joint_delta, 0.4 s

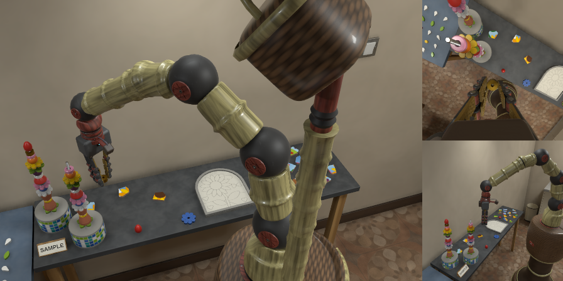R joints 12 13 29 81 -1 56 13, 621 -123 1076, 0 -1 -100, -42 -91 1, 26. Torso joints 265. Base. Camera -21 705 2047, 24 -73 -64, -95 -30 -1

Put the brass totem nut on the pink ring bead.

R481572427381501620550490 B500500500
